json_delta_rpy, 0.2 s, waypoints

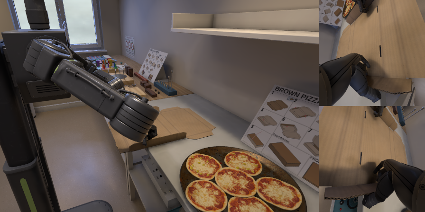R 390 -153 875, 3 -34 -94, 62 74 -25, 32, tips 12 9 91, 13 70 92, 5 36 62, -9 34 56, -18 33 50. L 385 147 875, 3 34 -94, -62 75 24, 32, tips 12 -9 92, 13 -70 92, 5 -37 62, -8 -34 55, -18 -33 50. Base. Camera 133 -840 1380, 38 83 -40, 91 -41 0

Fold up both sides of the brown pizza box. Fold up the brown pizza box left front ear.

{"right": {"position": {"x": 15.7, "y": 9.1, "z": 1.7}, "rotation": {"roll": -0.8, "pitch": 0.8, "yaw": 0.1}, "grip": 0.38, "thumb": {"thumb_x": 2.6, "thumb_y": 1.2, "thumb_z": -0.9}, "index": {"index_x": 0.3, "index_y": 0.2, "index_z": -1.0}, "middle": {"middle_x": 0.0, "middle_y": 0.0, "middle_z": 0.1}, "little": {"little_x": 0.3, "little_y": 0.0, "little_z": 0.1}}, "left": {"position": {"x": 15.6, "y": -5.2, "z": 1.7}, "rotation": {"roll": 0.9, "pitch": 0.6, "yaw": 0.1}, "grip": 0.37, "thumb": {"thumb_x": 3.0, "thumb_y": -1.9, "thumb_z": -1.3}, "index": {"index_x": 0.0, "index_y": -0.4, "index_z": -0.8}, "middle": {"middle_x": 0.0, "middle_y": -0.2, "middle_z": 0.7}, "ring": {"ring_x": -0.9, "ring_y": -0.1, "ring_z": 0.1}, "little": {"little_x": 0.2, "little_y": 0.0, "little_z": -0.7}}, "base": {"forward": 0.0, "left": 0.1, "turn_left": 0.0}}
